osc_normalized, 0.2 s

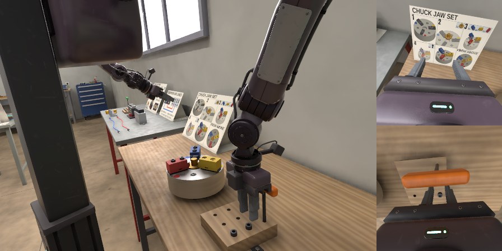R 222 -329 866, 0 0 -100, -30 -95 0, 28. L 540 373 1060, 81 -14 -57, -18 -98 0, 70. Base. Camera -198 -628 1232, 63 73 -26, 74 -67 -10

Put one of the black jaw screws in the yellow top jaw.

[-0.002, 0.001, 0.001, 0.000, 0.000, 0.000, 0.50, -0.002, 0.002, 0.000, 0.000, 0.000, 0.000, -0.27, 0.000, 0.000, 0.000]
